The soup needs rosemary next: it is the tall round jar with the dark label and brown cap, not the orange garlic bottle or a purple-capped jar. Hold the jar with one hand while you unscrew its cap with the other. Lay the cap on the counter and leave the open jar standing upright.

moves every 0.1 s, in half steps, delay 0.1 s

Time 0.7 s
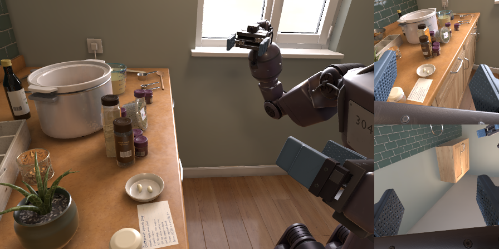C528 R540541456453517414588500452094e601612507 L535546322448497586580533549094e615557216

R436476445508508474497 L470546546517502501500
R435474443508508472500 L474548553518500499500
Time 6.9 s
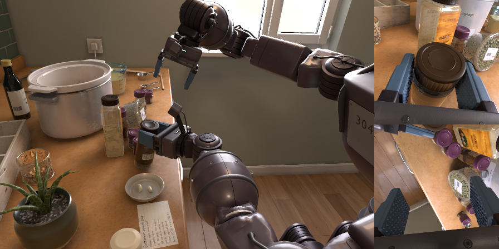C528 R486559424466594499406466508079e542545495 L472589404414504551551500586054e531585297

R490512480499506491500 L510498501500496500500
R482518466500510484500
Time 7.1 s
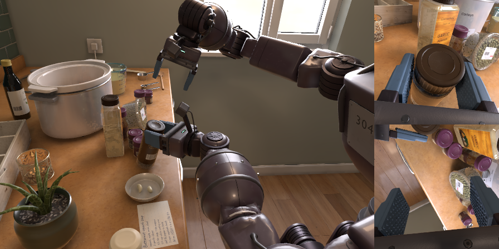C528 R485560423468595499406468510079e541546494 L474588404413504549549500587055e531586297

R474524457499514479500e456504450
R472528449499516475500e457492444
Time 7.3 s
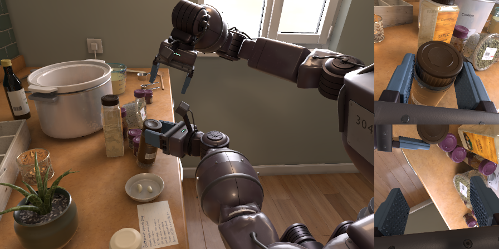C528 R483562420474597500404474513079e538547491 L474588404412504548548500588052e531586297

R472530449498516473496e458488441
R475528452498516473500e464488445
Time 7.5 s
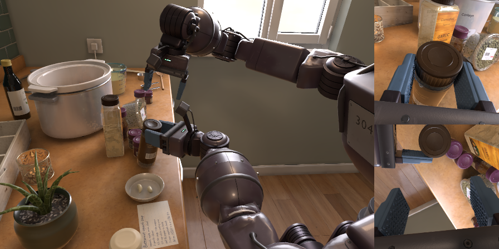C528 R480565415483598501403483519079e533546485 L474588404412504548548500588051e531586297

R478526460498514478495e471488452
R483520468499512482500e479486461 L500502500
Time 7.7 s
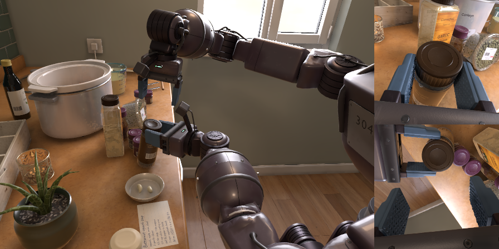C528 R478569410492600501403492525074e529545479 L474588404412504548548500588051e531586297

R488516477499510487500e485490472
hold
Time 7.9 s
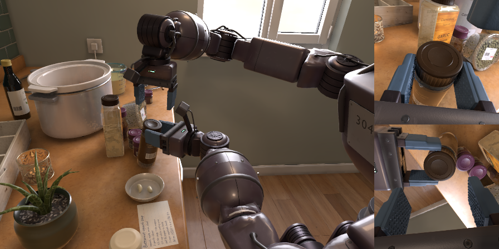C528 R476570407498600500404498529074e527544475 L474588404412503548548500588051e531586297

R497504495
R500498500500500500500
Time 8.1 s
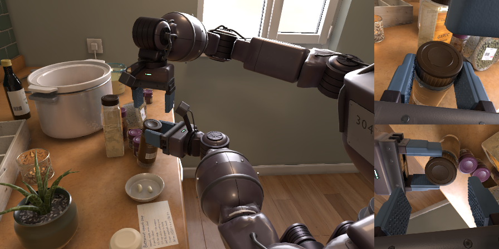C528 R475571406500600500405500530074e526543473 L474588404412503548548500588051e531586297

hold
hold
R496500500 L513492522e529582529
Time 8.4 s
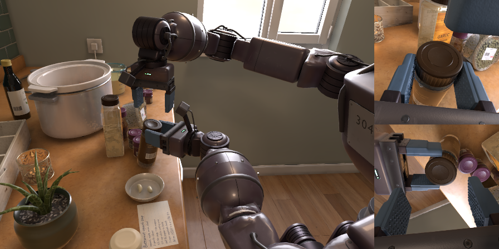C528 R475571406500600500405500530074e526543473 L474588404412503548548500588051e531586297

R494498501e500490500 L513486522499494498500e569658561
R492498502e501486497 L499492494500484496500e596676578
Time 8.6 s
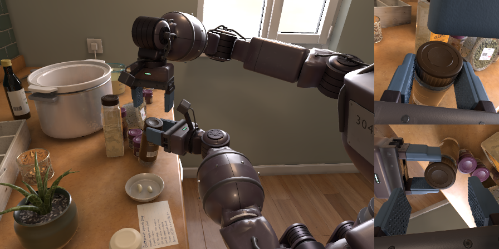C528 R475571406500600500405500530074e526543473 L476588407413505548549500587051e533591299

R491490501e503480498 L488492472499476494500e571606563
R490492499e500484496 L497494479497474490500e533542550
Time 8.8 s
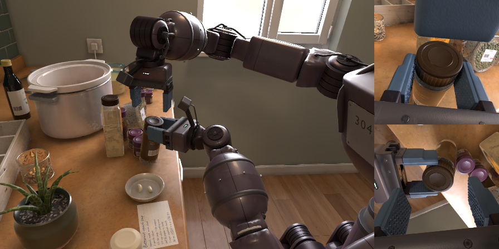C528 R474571406500600500405500530074e526542473 L475587405410507542543500590051e542609307

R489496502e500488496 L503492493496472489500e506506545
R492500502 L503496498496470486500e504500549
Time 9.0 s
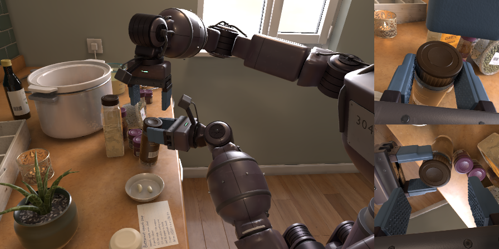C528 R473569406500600500405500530074e526540472 L475587404407511534534500594051e546614312

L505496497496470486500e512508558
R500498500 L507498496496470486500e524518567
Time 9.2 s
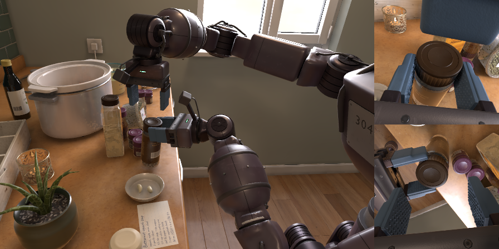C528 R472570406500600500405500530074e526539472 L475586403404516524524499597051e546614316

L507504496496474486500e531522567
L505506497497478488500e531518559
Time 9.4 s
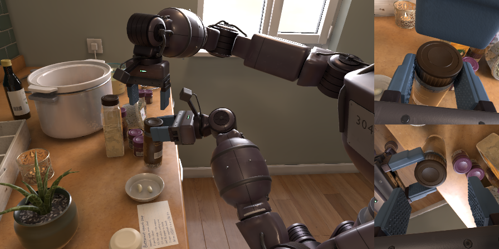C528 R472569406500600500405500530074e526539471 L476586403403521514514500599051e548616323

L502508496500486493500
L501508497501492497500
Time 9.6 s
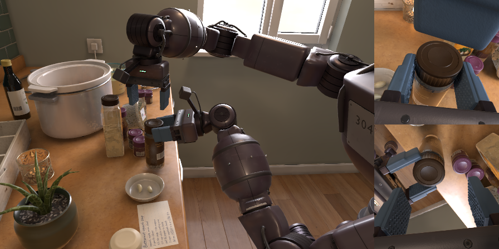C528 R472569406500600500405500530074e526539472 L477587402403525507507500600051e552618329

L499510498
L500508500
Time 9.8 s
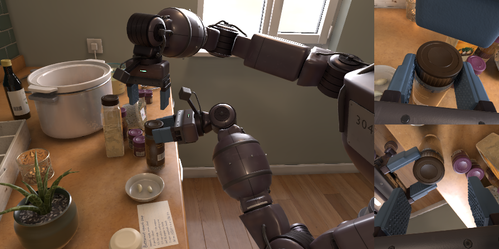C528 R472569406500600500405500530074e526539472 L477588402403526505505500600051e553618331

L501504502
hold
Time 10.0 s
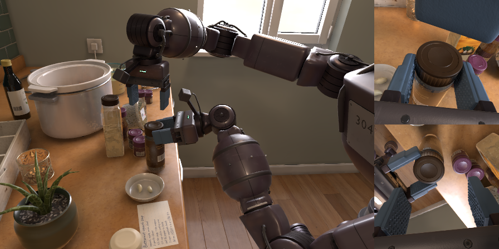C528 R472569406500600500405500530074e526539472 L477589402403526505505500600051e553619331

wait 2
L500502500
L500504500
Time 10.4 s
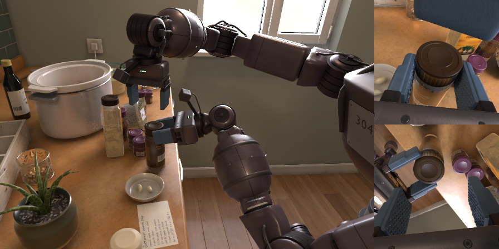C528 R472569406500600500405500530074e526539472 L477589402403526505505500600051e553619331

L500508500
L500508500
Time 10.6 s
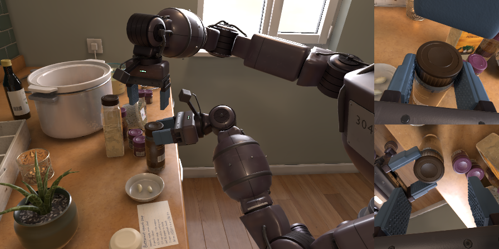C528 R472569406500600500405500530074e526539472 L477589402403526505505500600051e553619331

L500500500
hold
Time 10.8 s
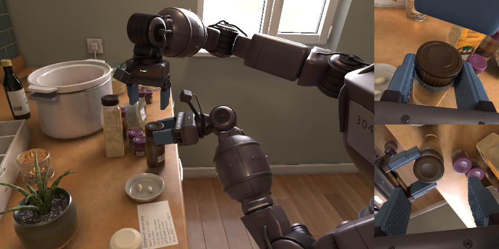C528 R473569406500600500405500530074e526539472 L477589402403525505505500600051e553619331

hold
hold
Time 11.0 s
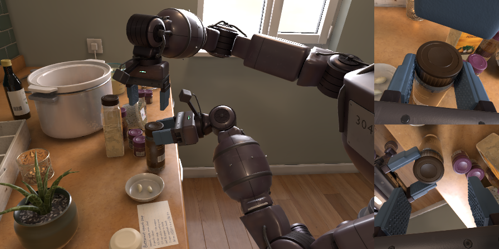C528 R472570406500600500405500530074e526539471 L477589402403526505505500600051e553619331

hold
hold
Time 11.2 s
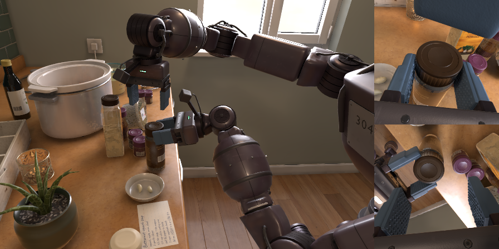C528 R472569406500600500405500530074e526539472 L477589402403526505505500600051e553619331

L500500500500500500519
hold
hold
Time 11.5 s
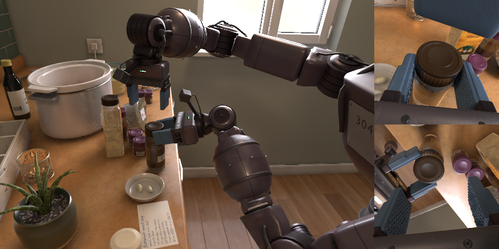C528 R472569406500600500405500530074e526539472 L477589402403526505505500600051e553619331

hold
hold
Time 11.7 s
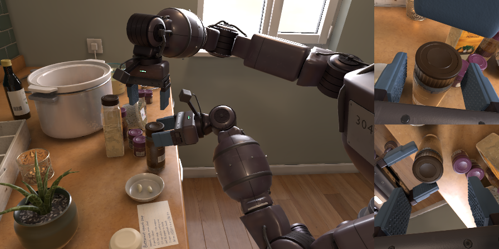C528 R472569406500600500405500530074e526539472 L477589402403526505505500600070e553619331

hold
R500502500 L497504499499500503500
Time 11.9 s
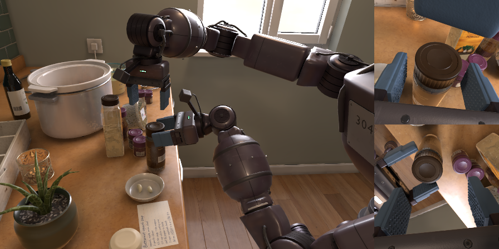C528 R472569406500600500405500530074e526539472 L477589402403526505505500600070e553619331

R502508499 L491516501499500510500
R506518499 L486528499501500518500
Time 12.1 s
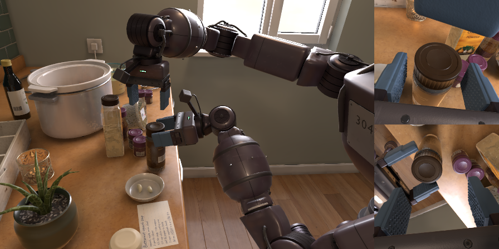C528 R472570406500600500405500530074e526539472 L476590402403524505505500600070e553619331

R510530497 L481536500501500525500
R512534497 L481534500501500525500
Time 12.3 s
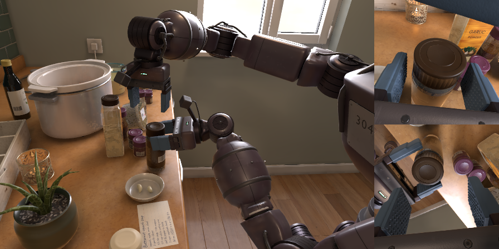C528 R473572406500600500405500530074e526540472 L475593402402517505505500600070e554620330

R512530497500502500500 L485528502501500521500
R508520498 L492516502501502513500
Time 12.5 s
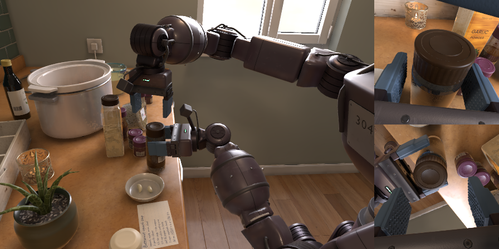C528 R474575406500600500405500530074e526542473 L473596402400509505505500600070e555622328

R503512498 L497508499500502507500
L499504498
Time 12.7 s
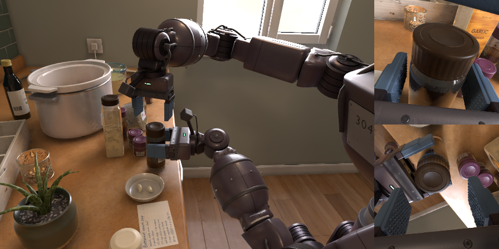C528 R475577405500600500405500531074e526543473 L472598403400504506506500600070e556623327

hold
L501500502500500500473
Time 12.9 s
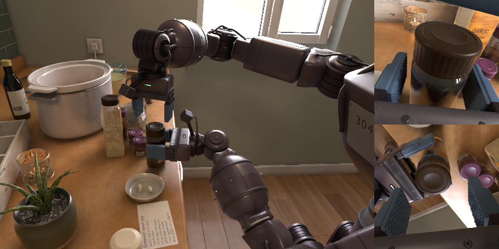C528 R475578405500600500405500531074e526543473 L472598402400504506506500600070e556623327

hold
hold
hold
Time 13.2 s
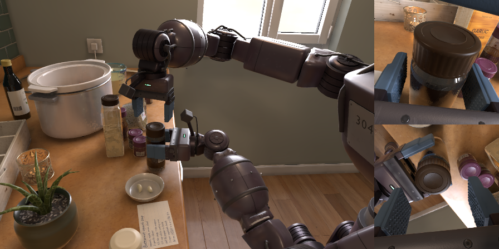C528 R475578405500600500405500531074e526543473 L472598403400504506506500600070e556623327

hold
hold
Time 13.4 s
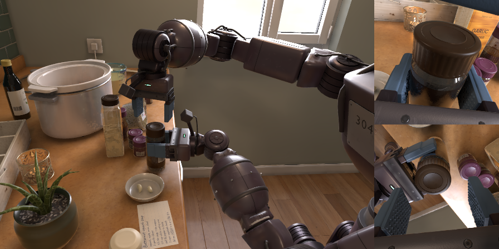C528 R475578405500600500405500531074e526543473 L472598403400504506506500600053e556623327

hold
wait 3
R503514501500500500497
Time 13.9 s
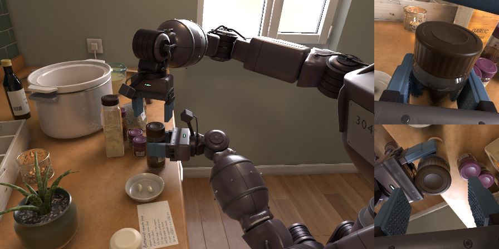C528 R475578405500600500405500531074e526543473 L472598403400504506506500600052e556623327

R503528501500502500495
R505544501
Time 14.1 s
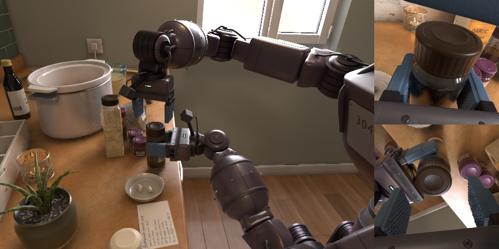C528 R475579405500600500405500531074e526543473 L472598403400504506506500600052e556623327

R507546500500502500500
R507540500500502500500
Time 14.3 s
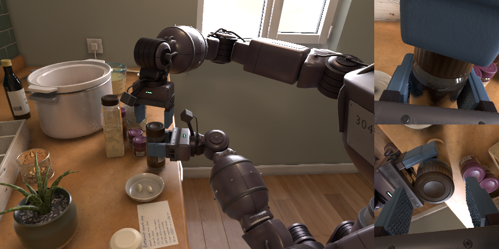C528 R476584405500600500405500532069e526545474 L472598403400504506506500600052e556623327

R503526501
R502514499
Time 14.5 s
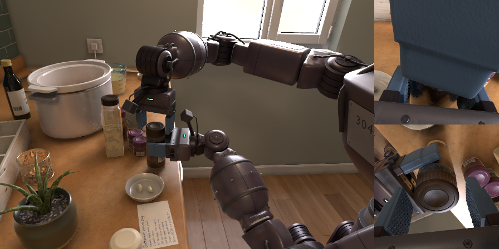C528 R476587405500600500406500533069e527547475 L472598403400504506506500600052e556623327

hold
hold
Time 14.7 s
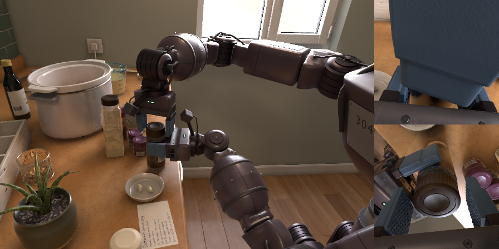C528 R477589405500600500406500533069e527548475 L472598403400504506506500600052e556623327

R500500500500500500472
hold
hold
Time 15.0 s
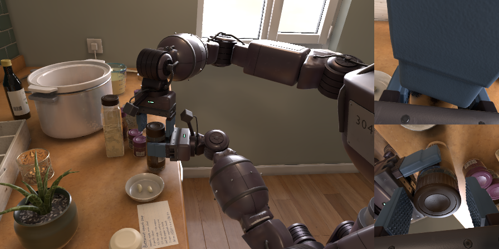C528 R477589405500600500406500533069e527548475 L472598403400504506506500600052e556623327

hold
hold
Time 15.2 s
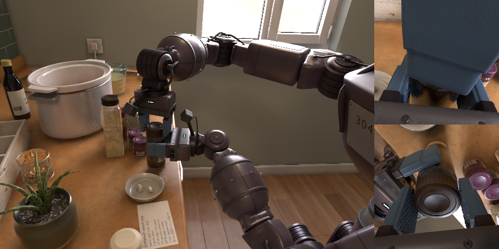C528 R477589405500600500406500533052e527548475 L472598403400504506506500600052e556623327

hold
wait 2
R500500500499482498500 L497500499500502500500
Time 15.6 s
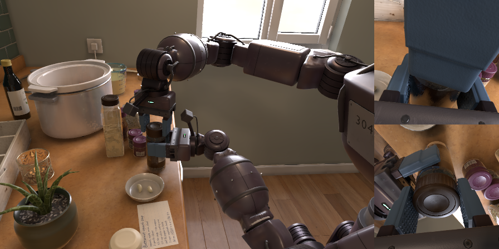C528 R477589405500600500406500533051e527548475 L472598403400504506506500600052e556623327

R500500500499462498500 L498500501500504500500e494496490
R501500502500436500500 L499500503502512499500
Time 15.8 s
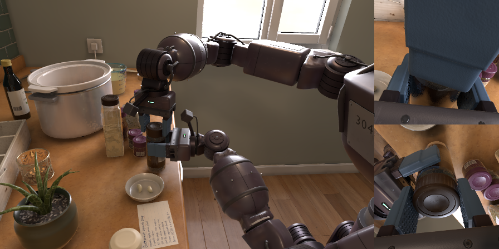C528 R476589405500600500405500530051e527548475 L472598402400504505505501600052e556623327

R503498501500414500500 L499500503502520499500
R502498499500396500500 L499500503502522499500
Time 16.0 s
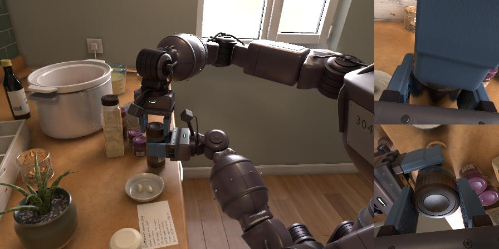C528 R476589405500600500401500512051e527548475 L472598403400504506506501600052e555623326

R502498499500386500500 L498500501502520499500
R500500500499384498500 L497500502500518500500
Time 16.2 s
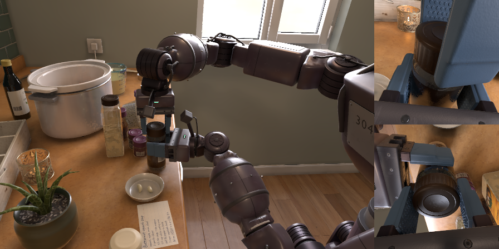C528 R476589405500600501403500478051e527549475 L472598403401504514514500599052e555623323

R502500499499386498500 L497500502500518500500
R502500499499386498500 L497502502502518499500
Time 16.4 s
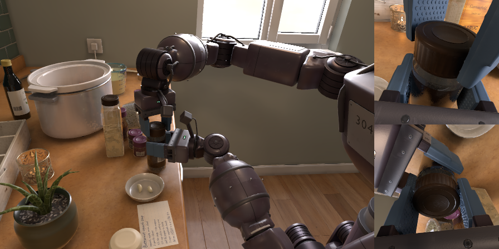C528 R476588405500600501419500441051e527549475 L472598403402504520520501598052e555623320

R503500501500386500500e501496502 L498502501502516499500
R503500501499384498500 L497500499500516500500
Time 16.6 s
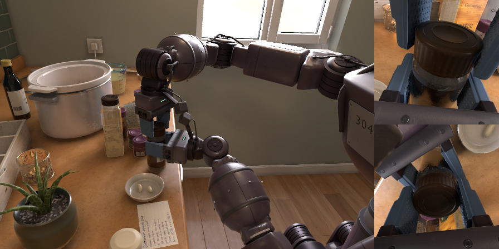C528 R476588405499600501448500415051e526550475 L472598404404504526526500596052e554623318

R503498501499384498500 L497500499500516500500
R503498501499386498500 L497500499502516499500
